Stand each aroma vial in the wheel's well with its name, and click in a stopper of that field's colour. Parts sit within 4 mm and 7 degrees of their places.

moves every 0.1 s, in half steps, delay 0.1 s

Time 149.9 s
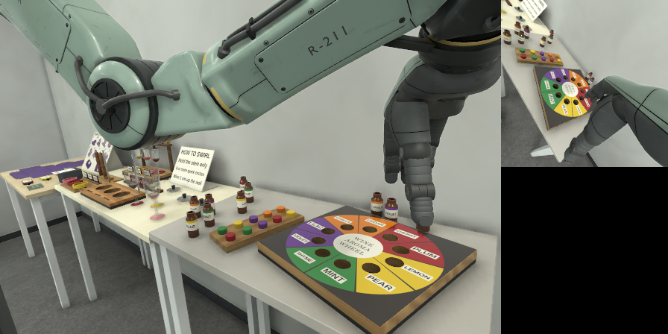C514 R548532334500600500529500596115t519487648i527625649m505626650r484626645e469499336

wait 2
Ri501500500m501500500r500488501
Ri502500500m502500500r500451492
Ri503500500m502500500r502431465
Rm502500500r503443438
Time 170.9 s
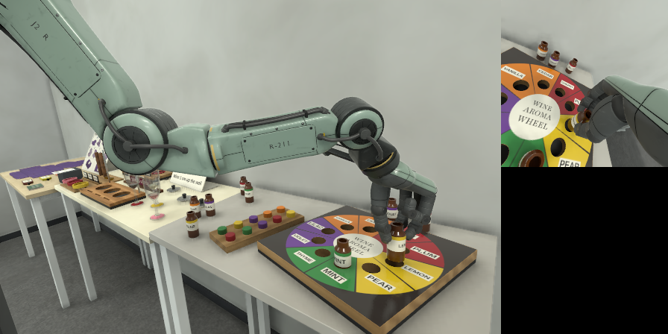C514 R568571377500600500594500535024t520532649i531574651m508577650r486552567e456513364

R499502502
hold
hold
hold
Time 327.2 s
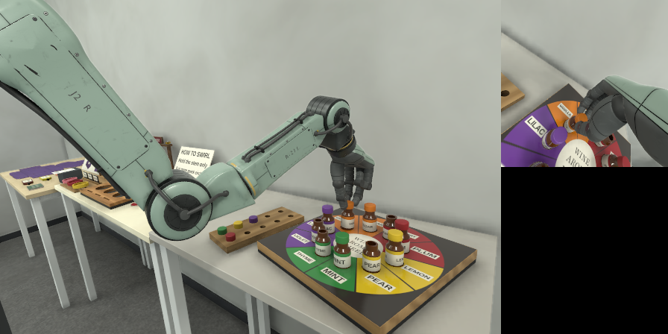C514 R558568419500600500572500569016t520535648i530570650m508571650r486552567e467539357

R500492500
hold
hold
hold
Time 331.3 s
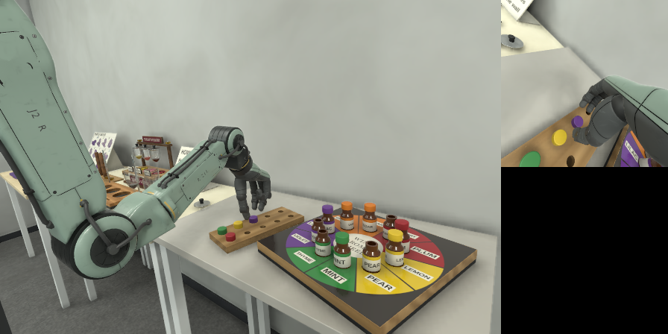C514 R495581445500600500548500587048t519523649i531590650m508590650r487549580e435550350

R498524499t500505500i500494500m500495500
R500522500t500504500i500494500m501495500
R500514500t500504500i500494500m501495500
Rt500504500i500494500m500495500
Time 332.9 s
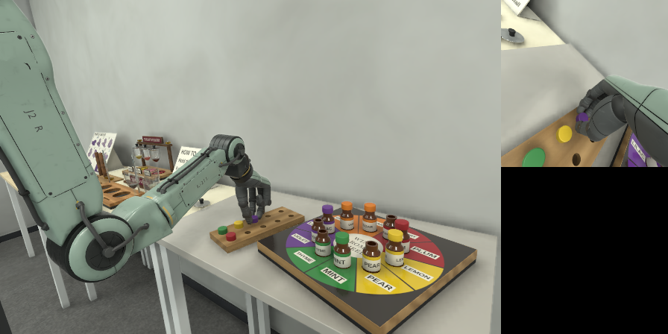C514 R495586444500600500549500587016t519537648i531570650m508574650r487549575e434550349

R500498500r500501497
R500488500r500501497
R500472500
R505448494500498500500t502523492m500489495r500501497
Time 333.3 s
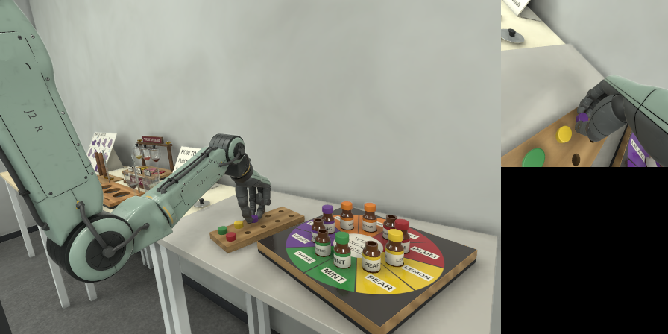C514 R495585444500600500548500587016t520537648i530570650m507574649r487549571e434550349

R517428483500492500500
R539432465499484502500t502524492i498487495m500488495r500501498
R558450445499476502500t503528490i498485494m499486494r500501499
R570466431500470500500t503531488i497484493m499485493
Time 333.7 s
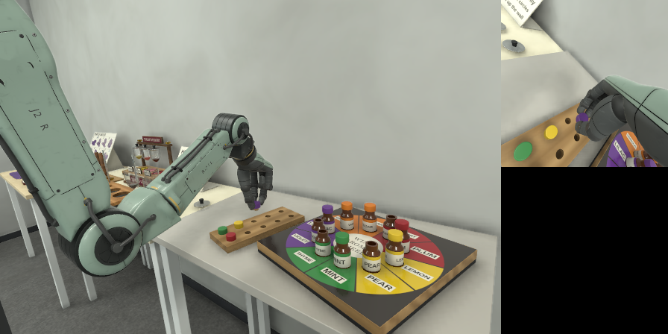C514 R499572440500600500543500590016t519537648i531570650m508574649r487551568e438549351

R574476427500468500500t504533487i497484493m499484492
R574480427499468502500
R574480427497468500500t504532487m500484493
R574482427498468499500
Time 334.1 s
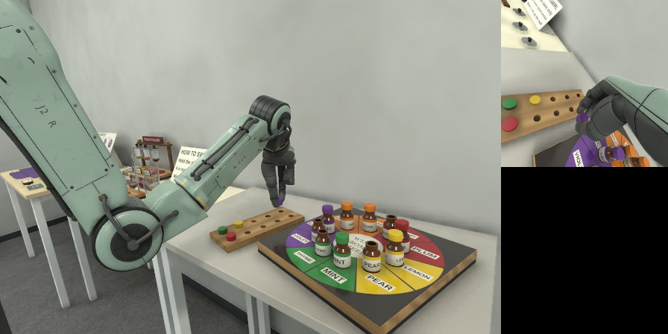C514 R514566424500600501520499598015t519537648i531569649m507574649r487551568e448547351

R573484428500470500500
R568488434499472502500
R558496442497476500500
R536508465497486500500
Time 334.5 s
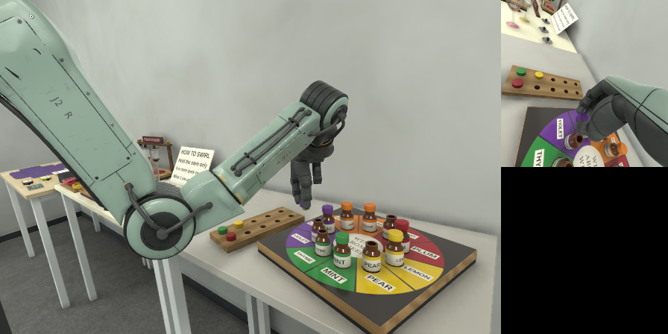C514 R530563409500600501497499600015t519537648i532569649m509574650r487551568e464542350

R512518489498494499500
R500514500t504529489i496486494m499485493r500501499
R499508502t503522493i497489496m499488495
R500504500
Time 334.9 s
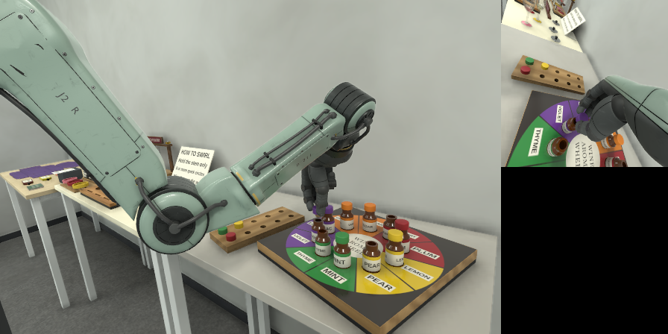C514 R535565404500600500490500599016t519537648i531570649m509574650r487552567e467541350

hold
hold
hold
hold
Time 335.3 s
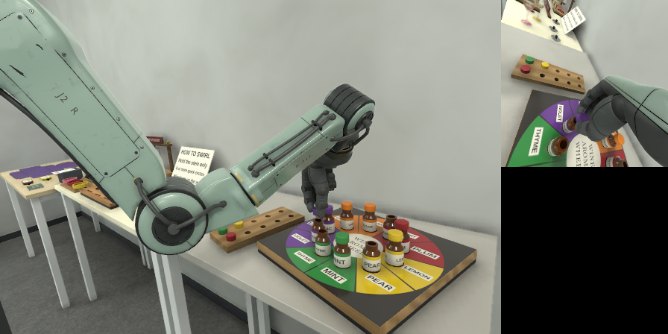C514 R535566404500600500490500599016t519536648i531570650m508574650r487552567e467541350

hold
R500508500
R498514499
R497516500
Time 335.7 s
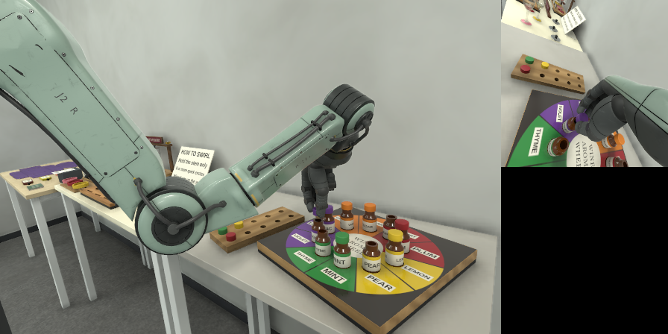C514 R535567404500600500490500599016t519536648i531570650m508574650r487552567e467541349

R500514500
R500510500
hold
hold
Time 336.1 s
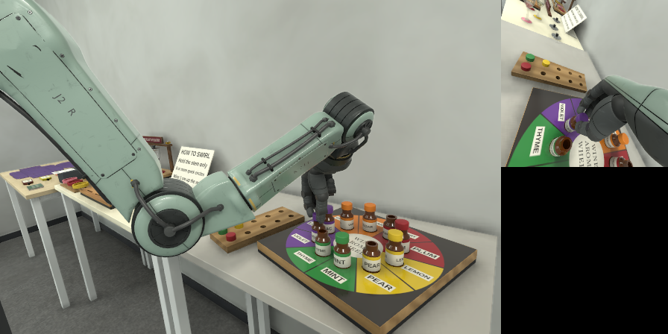C514 R535569404500600500490500600016t519536648i531570650m508574650r487552567e466541349

hold
R498508499
R498516499
R498522499t504525492i497488496m499488495
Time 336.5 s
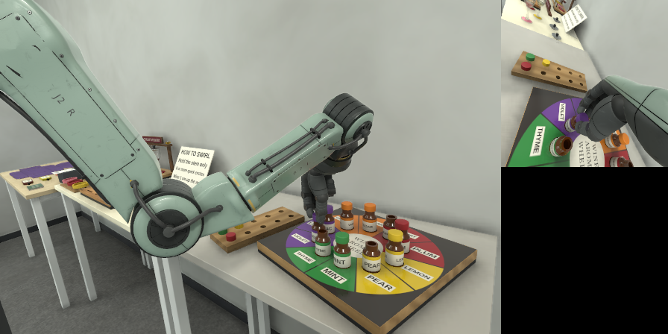C514 R535570404501600500490500599016t519536648i531570650m508574649r487552567e466541349

R500528500t504528490i497486495m499486494
R500528500t504531488i497485494m499485494
Rt504533487i497484494
Rm499485493
hold
R500524500
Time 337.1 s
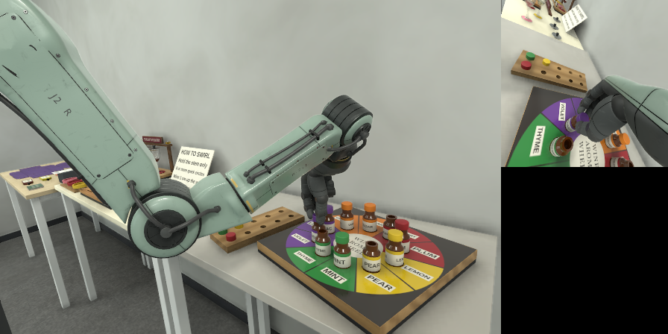C514 R534570404501600501490499599015t519537648i530569649m507573649r487552567e465541349

R500512500
R500500500
R502492501
R500484500
R498482499t503526491i498487495m500487495
